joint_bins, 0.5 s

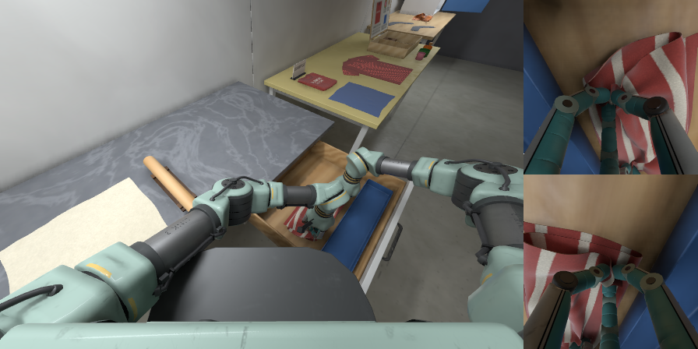R joints 72 44 -105 77 -117 71 -17, 522 -326 721, 0 1 -100, -83 -56 0, 4, tips 0 -10 147, 7 5 148, -11 4 146. L joints 61 -19 -97 60 -145 95 119, 393 -199 722, 0 0 -100, 43 90 0, 3, tips 0 9 146, 10 -3 146, -7 -7 146. Torso joints 369. Base. Head 0 50. Camera 103 -3 1399, 64 0 -77, 0 -100 0

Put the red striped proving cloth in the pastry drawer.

128 127 128 123 130 128 124 100 128 103 132 155 143 133 104 142 133 128 130 127 134 127 129 131 102 128 152 131 154 112 133 105 115 133 128 128 128 128 128 128
